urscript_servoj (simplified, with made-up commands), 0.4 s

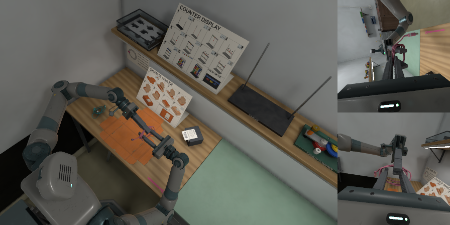R joints 33 12 -10 117 97 -76 148, 527 15 1229, -1 100 -1, 100 1 1, 40. L joints 79 45 -67 117 117 -43 62, 534 -7 1252, 0 -93 -38, 0 38 -93, 6. Torso joints 790. Base. Camera 70 -391 2308, 49 29 -82, 64 -76 11
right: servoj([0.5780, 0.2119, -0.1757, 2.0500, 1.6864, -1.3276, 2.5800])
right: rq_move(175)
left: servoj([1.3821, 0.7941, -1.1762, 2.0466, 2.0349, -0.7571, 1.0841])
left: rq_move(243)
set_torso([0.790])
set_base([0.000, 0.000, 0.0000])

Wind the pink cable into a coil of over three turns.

right: servoj([0.5686, 0.2141, -0.1742, 2.0464, 1.6855, -1.3267, 2.5724])
right: rq_move(174)
left: servoj([1.3808, 0.7958, -1.1727, 2.0486, 2.0386, -0.7558, 1.0812])
left: rq_move(255)
set_base([0.000, 0.000, 0.0002])
